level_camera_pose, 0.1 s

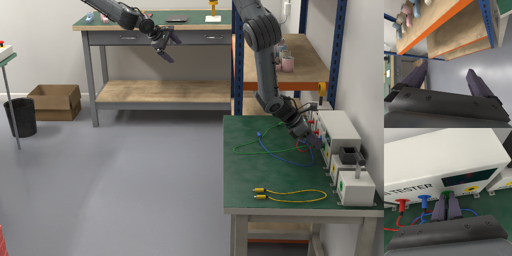R 446 776 1504, 70 71 -5, -6 0 -100, 11. L -94 576 2077, 57 71 42, -33 66 -68, 94. Base. Camera 833, -1 42 91, 100 2 0
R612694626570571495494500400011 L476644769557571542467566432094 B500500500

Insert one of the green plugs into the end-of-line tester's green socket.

R617692625573568495493500400000 L477644769557571542467566432094
